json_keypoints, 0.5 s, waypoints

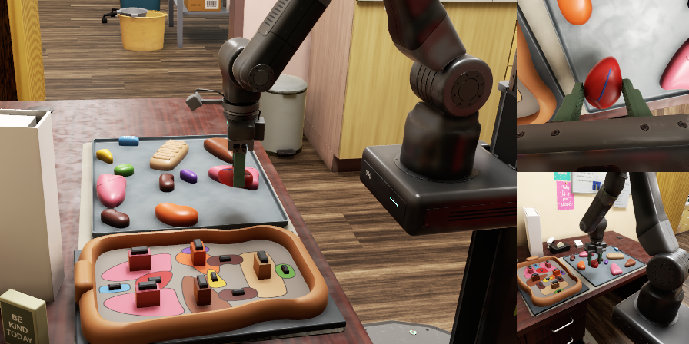R 466 -29 845, 0 0 -100, -19 -98 0, 49. Camera 750 1120 1401, -25 -87 -42, -97 25 5
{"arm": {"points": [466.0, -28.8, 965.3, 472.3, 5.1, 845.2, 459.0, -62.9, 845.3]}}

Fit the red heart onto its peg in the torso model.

{"arm": {"points": [539.0, 57.5, 967.4, 562.8, 75.2, 847.4, 515.0, 40.1, 847.4]}}
